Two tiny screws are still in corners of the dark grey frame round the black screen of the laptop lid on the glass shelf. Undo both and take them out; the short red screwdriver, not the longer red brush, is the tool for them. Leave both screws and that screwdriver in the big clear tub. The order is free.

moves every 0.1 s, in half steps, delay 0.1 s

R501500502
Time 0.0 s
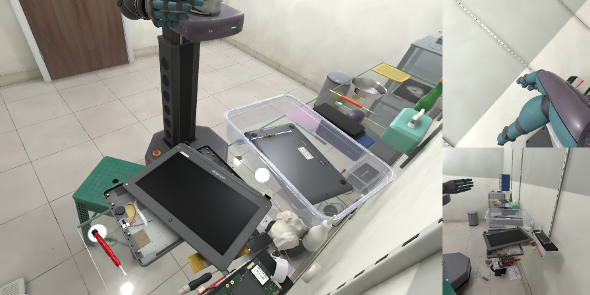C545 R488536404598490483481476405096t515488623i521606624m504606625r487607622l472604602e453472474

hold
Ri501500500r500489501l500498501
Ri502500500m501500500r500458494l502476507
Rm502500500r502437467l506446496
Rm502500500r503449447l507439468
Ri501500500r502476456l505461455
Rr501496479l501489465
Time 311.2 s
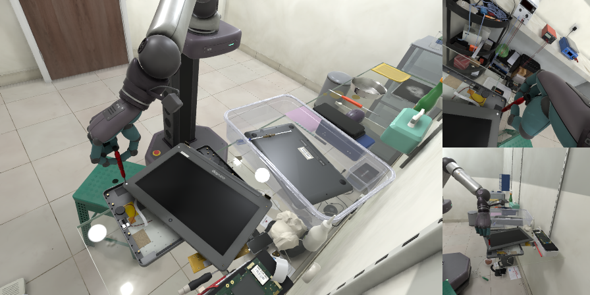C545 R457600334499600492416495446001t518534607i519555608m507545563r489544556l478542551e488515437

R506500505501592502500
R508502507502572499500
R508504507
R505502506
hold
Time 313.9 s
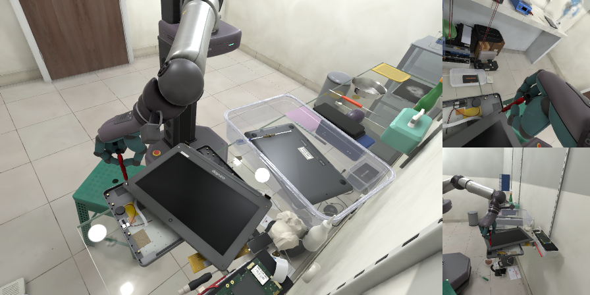C545 R459601334495600495400495502001t518534607i519555608m507545563r489544556l478542551e493538427

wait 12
R501494504
R501490504
R496490508
R493492511
R493498511
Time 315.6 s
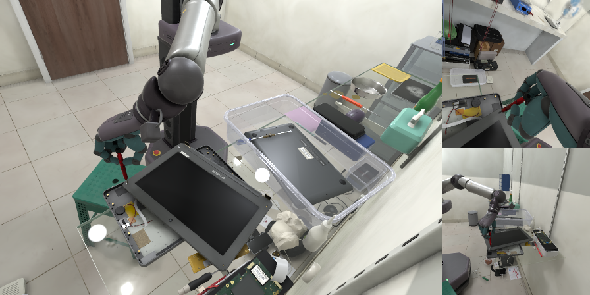C545 R459600334495600495400495502001t518534607i519555608m507545563r489544556l478542551e493537427

hold
R498500504
hold
R500500503
R500500503
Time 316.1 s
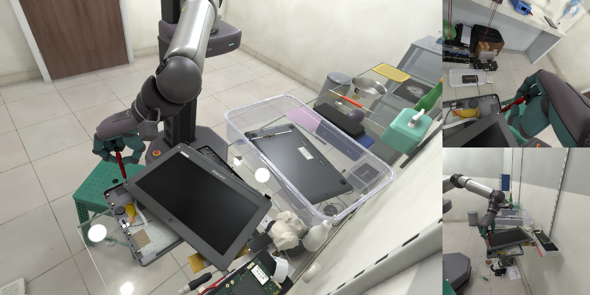C545 R458601335495600495400495502001t518534607i519555608m507545563r489544556l478542551e493535427

hold
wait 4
R500498503500488500500
R500500503500474500500
R500498503500462500500
R500498503498456501500
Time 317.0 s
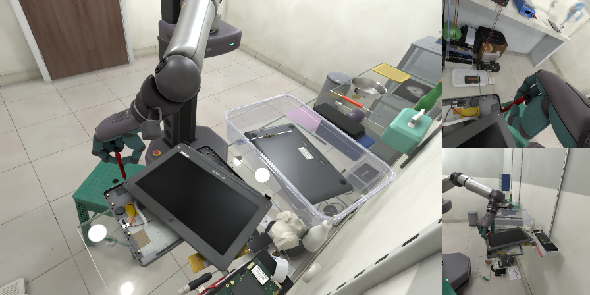C545 R458601335495600494400495494001t518534606i519555608m507545563r489544556l478542551e494533428

R500498503498454501500
R501498502498454501500e488446524
R501498502500454500500
R500498500500454500500
R498498501500454500500
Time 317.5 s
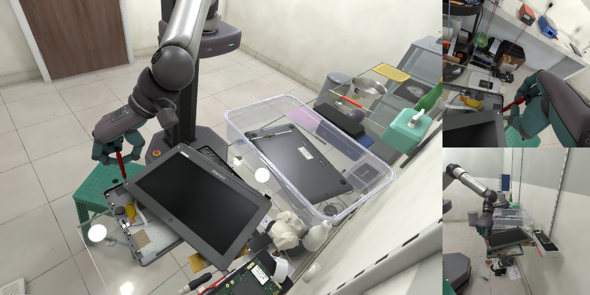C545 R458601334497600493407494463001t518534607i519555608m507545563r489544556l478542551e493521433

R498500501498456501500
R498500501498456501500
R498498501500456500500
R500498500500456500500
R500498500500456500500
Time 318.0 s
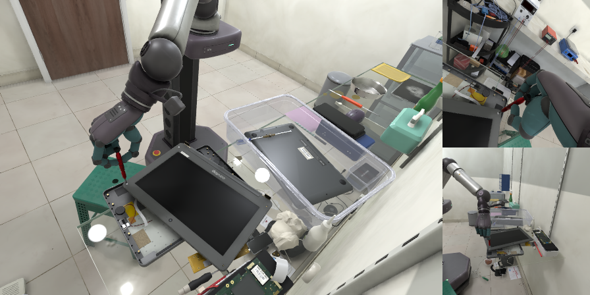C545 R458601334499600492423494437001t518534606i519555608m507545563r489544556l478542551e488514437

R500500500499454498500
R498500501499454498500
R498500501499454498500
R500500500500456500500
R501500502500456500500
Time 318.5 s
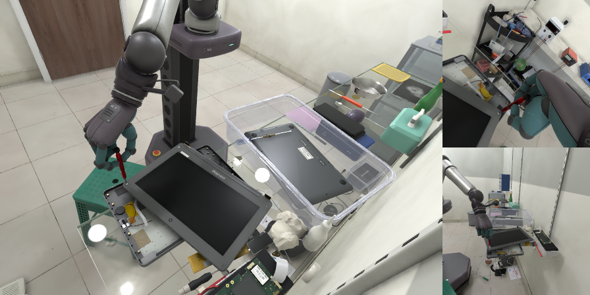C545 R458601333502600492447494416001t518534606i519555608m507545563r489544556l478542551e478510440

R501500502500456500500
R500500500498456501500
R500500500498454501500
R500500500499454498500
R500500500499454498500
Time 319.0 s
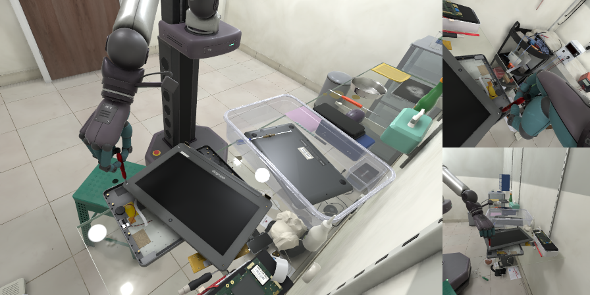C545 R458601333503600493475494403001t518534606i519555608m507545563r489544556l478542551e464511443

R498500501499456498500
R500500503500456500500
R500500503500456500500
R501500502500456500500e431562508
R500500500499454498500
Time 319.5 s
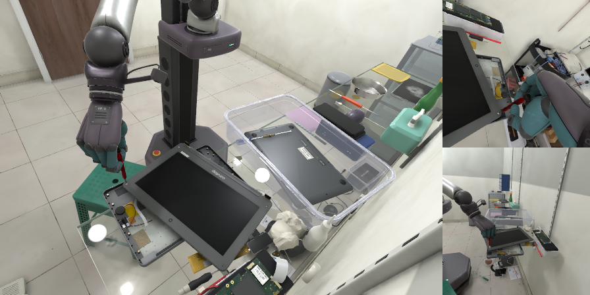C545 R458601333505600494506494400001t518534606i519555608m507545563r489544556l478542551e447519446

R500500500499454498500
R498500501500454500500
R500500503500456500500
R501500502500456500500
R501500502500456500500
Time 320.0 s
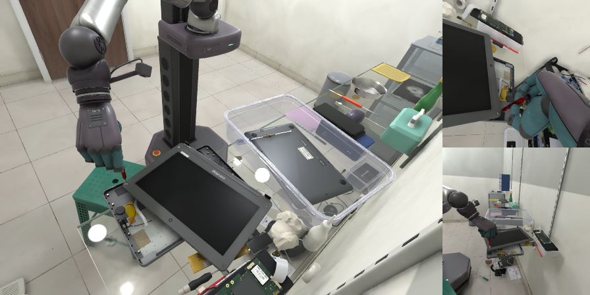C545 R459601332507600496537494407001t518534606i519555608m507545563r489544556l478542551e438532446

R501500502500454500500
R504500502500456500500
R504500502500468500500
hold
hold
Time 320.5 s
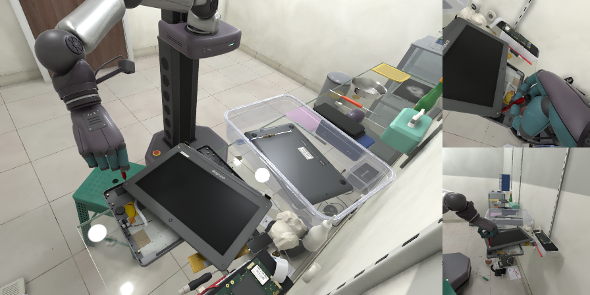C545 R459601332508600498561494421001t518534606i519555608m507545563r489544556l478542551e439542441

R501500504
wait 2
R500498503
R500494503
R500492503
R500490503500506500500
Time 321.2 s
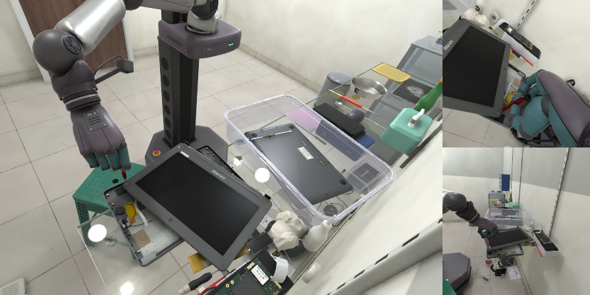C545 R459601332508600498563494422001t518534606i519555608m507545563r489544556l478542551e440543441

R498490504500532500500
R497492510497562500500
R497494512497586500500
R499498511498596501500
R499500508500600500500
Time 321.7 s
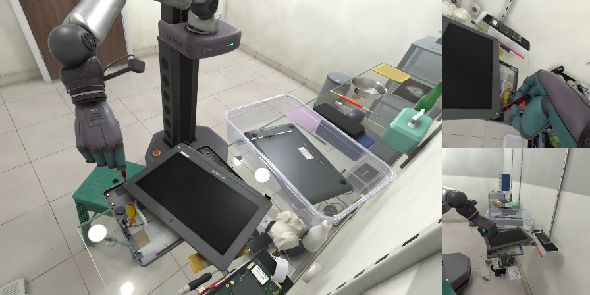C545 R459600333506600496540494409001t518534607i519555608m507545563r489544556l478542551e437533446

R499500506500602500500e636384486
R496498505497602500500
R496494505497602500500
R497490502497602500500
R498488501498604501500
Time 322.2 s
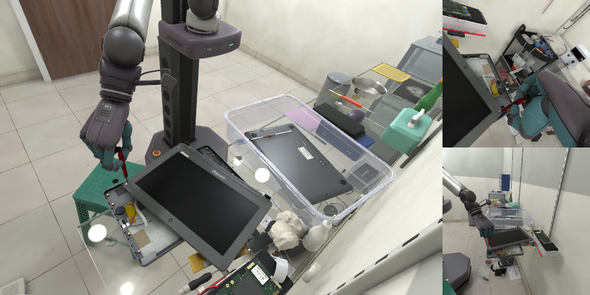C545 R458601334503600494472495404001t518534607i519555608m507545563r489544556l478542551e462511444

R501488502500604503500
R501490502500604503500
R505494504500602503500e581566455
R505496504500602503500
R505498504501598502500
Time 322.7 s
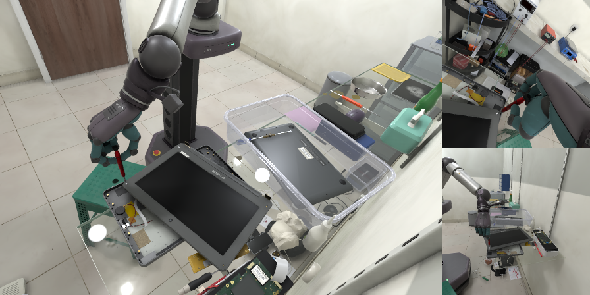C545 R457600334498600493416495446001t518534607i519555608m507545563r489544556l478542551e489515437

R505500504501592502500
R508502507502572499500
R508504507
R505502506502520499500t502505498
hold
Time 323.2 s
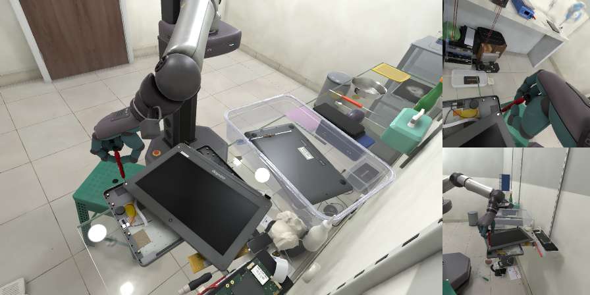C545 R458600334494600495400494500001t518534607i519555608m507545563r489544556l478542551e493535428

hold
hold
hold
R502500506
R505500506
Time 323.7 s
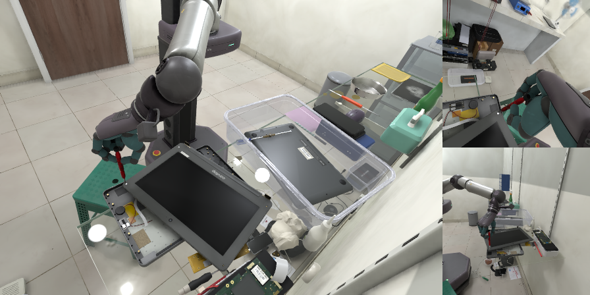C545 R458600334494600496400494503001t519534607i519555608m507545563r489544556l478542551e493537427

R504502505
hold
R500502503
hold
hold
R501500504
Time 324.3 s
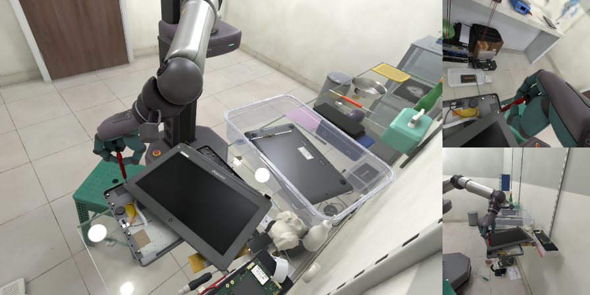C545 R458601335494600496400494503001t519534607i519555608m507545563r489544556l478542551e493537427

hold
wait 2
R500500503498486501500
R498500501498472501500
R498498501500460500500
R498498504500456500500
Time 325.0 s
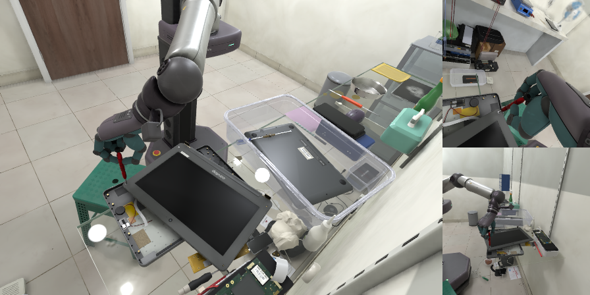C545 R458601335494600495400494497001t519534606i519555608m507545563r489544556l478542551e494533428

R500498503500454500500t500505498
R500498503498454501500
R500498503498454501500
R498498501500456500500
R498498501500456500500
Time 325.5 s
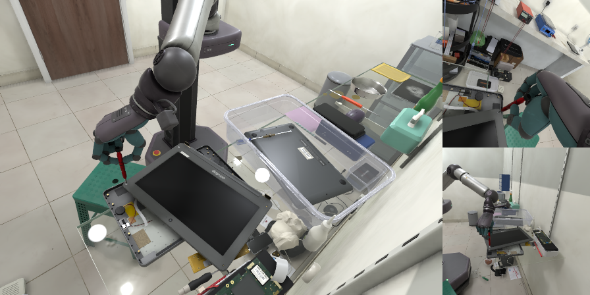C545 R458601335496600493406494466001t519534607i519555608m507545563r489544556l478542551e493521433

R498500501500456500500e470464520
R498500501498454501500
R498498501498454501500
R498498501500456500500
R500498500500456500500
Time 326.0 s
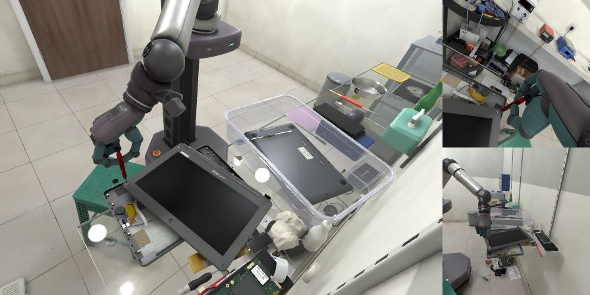C545 R458601334498600492421493439001t519534606i519555608m507545563r489544556l478542551e488513437

R500500500499456498500
R498500501499454498500
R498500501499454498500
R498500501500456500500
R498500501500456500500
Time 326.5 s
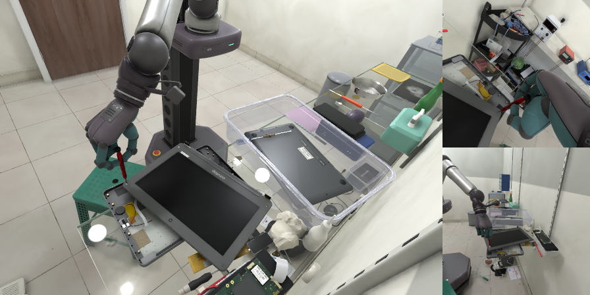C545 R458601334500600492444494417001t519534606i519555608m507545563r489544556l478542551e478510441

R500500500500456500500
R500500500500454500500
R498500501500454500500
R498500501497456500500
R498500501499456498500
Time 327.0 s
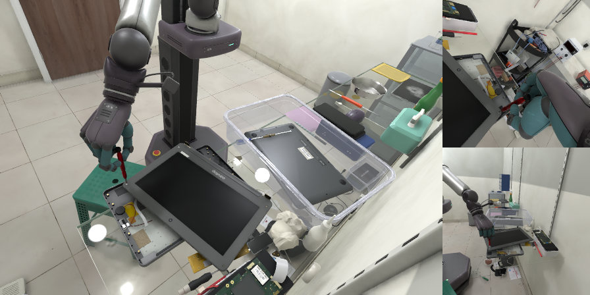C545 R458601333502600493472494404001t519534606i519555608m507545563r489544556l478542551e463511443

R500500500499456498500
R500500500500454500500
R500500500500454500500
R498500501500456500500
R498500501499456498500e436568506
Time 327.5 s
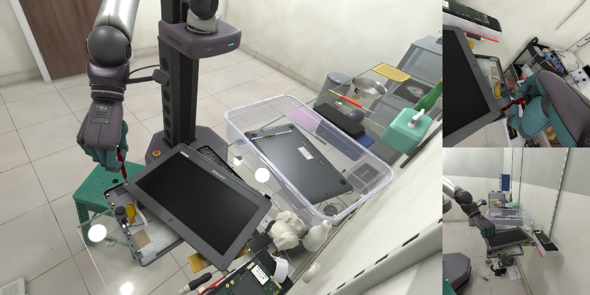C545 R458601333504600494503494400001t519534606i519555608m507545563r489544556l478542551e447519446

R498500501499456498500t499505498i501495497
R498500501499454498500
R498500501500454500500
R501500502500454500500
R501500502500456500500
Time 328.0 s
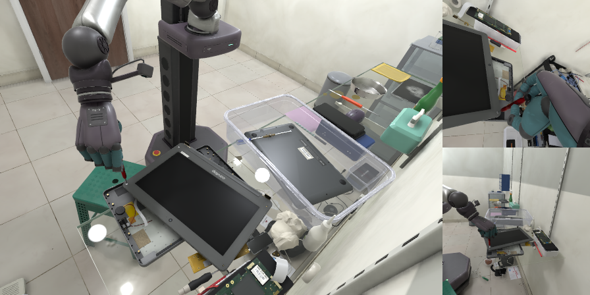C545 R458601333506600495534493406001t518534606i519555608m507545563r489544556l478542551e437532446

R501500502500456500500
R501500502500458500500
R502500503500468500500
R502500503
hold
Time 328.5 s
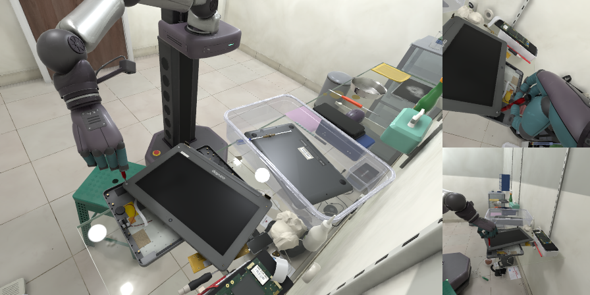C545 R458601332507600497560493420001t518534606i519555608m507545563r489544556l478542551e438542442

hold
hold
R501496502
R501494502
R500492503
R500490503500506500500
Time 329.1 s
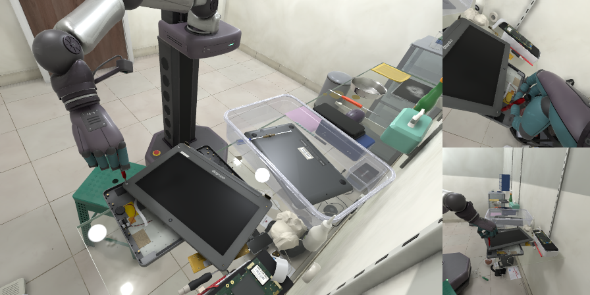C545 R459601333507600498562493422001t518534606i519555608m507545563r489544556l478542551e439543441

R499490506498532504500
R501492507498562507500
R500494510498586507500
R500496510500596503500e553374522
R501500507498600501500e595378502
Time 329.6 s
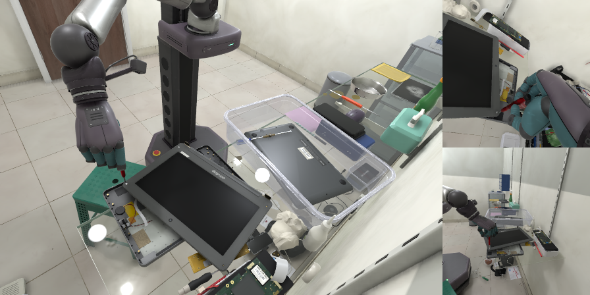C545 R458600333504600496540495409001t518534607i519555608m507545563r489544556l478542551e438532445

R499498506499602498500
R498496504497602500500
R495492504497602500500
R497490502498602501500
R497490502498604501500
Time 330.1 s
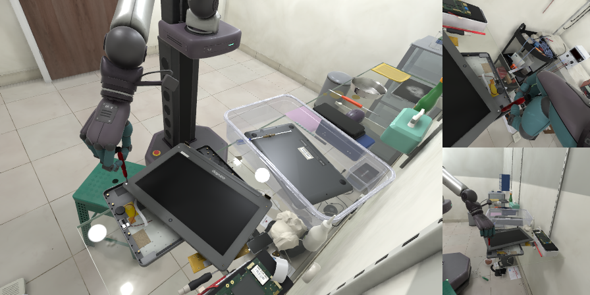C545 R458601334500600495472495404001t518534607i519555608m507545563r489544556l478542551e463511443

R500490503498604501500
R502494503498604501500
R505494504500604503500e572572452
R505498504501602502500
R505498504501594502500
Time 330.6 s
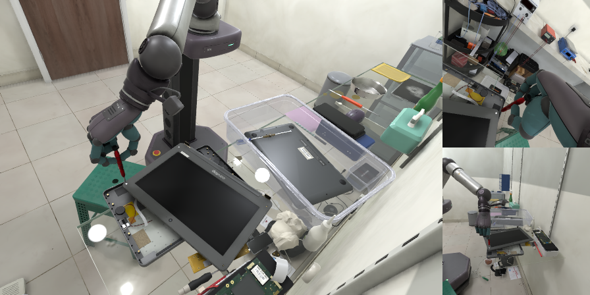C545 R457599334497600495416495446001t518534607i519555608m507545563r489544556l478542551e487516436

R504500505502584499500
R506500505502570499500
R505502506502548499500
R503504508
hold
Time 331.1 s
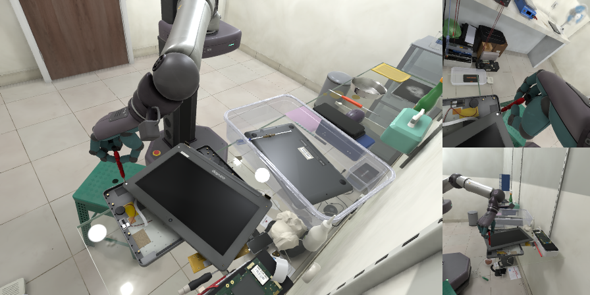C545 R458599334495600498400495499001t518534606i519555608m507545563r489544556l478542551e491538427

hold
hold
hold
Rt502505498
hold
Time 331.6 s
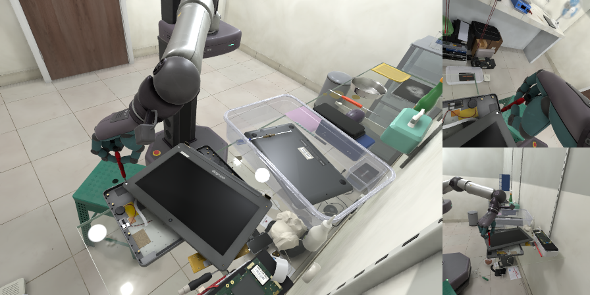C545 R458600334495600499400495503001t518534607i519555608m507545563r489544556l478542551e490541426

hold
R502498503
R502500503
R502502503
hold
